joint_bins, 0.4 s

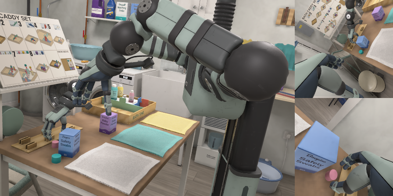R joints 105 2 19 71 -10 -11 -49, 602 -36 49, 0 0 -100, 61 79 0, 43, tips 13 12 105, 20 67 105, 5 67 106, -8 34 55. L joints 142 79 65 126 68 -17 -76, 409 277 284, 0 0 -100, -76 64 0, 81, tips 13 10 103, 18 -89 104, 3 -89 105, -11 -90 102. Torso joints 753. Base. Camera 309 889 480, -4 -97 -25, -99 1 12

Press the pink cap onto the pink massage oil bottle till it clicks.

126 127 128 125 128 128 128 134 128 128 128 128 128 128 128 128 128 128 128 128 128 128 128 128 128 128 128 255 128 128 128 128 128 128 128 128 128 128 128 128 128 128 128 128
